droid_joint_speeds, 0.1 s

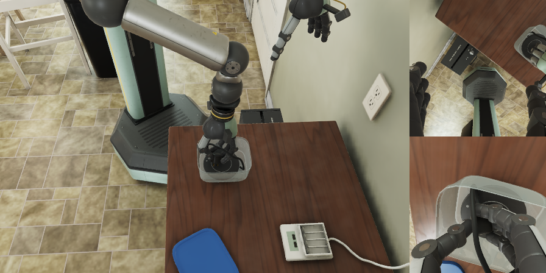R joints 84 7 -113 58 -72 -3 69, 631 -125 53, 8 -18 -98, 27 95 -16, 20, tips 0 -13 143, 23 3 142, 0 24 149, -23 18 147. L joints 119 14 -122 73 -75 34 -124, 626 128 324, 0 0 -100, 0 -100 0, 126, tips 0 76 145, 23 -74 147, 0 -74 147, -23 -74 147. Torso joints 761. Camera 1020 -442 813, -48 35 -80, 59 81 0

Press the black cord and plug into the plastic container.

[-0.03, -0.14, -0.06, -0.60, -0.08, 0.66, -0.85, 0.96, 0.000, 0.000, 0.000, 0.000, 0.000, 0.000, 0.000, 0.000, 0.000, 0.000, 0.000, 0.000, 0.00, 0.00, 0.01, 0.01, 0.00, -0.01, 0.01, 0.00, 0.000, 0.000, 0.000, 0.000, 0.000, 0.000, 0.000, 0.000, 0.000, 0.000, 0.000, 0.000, 0.000]
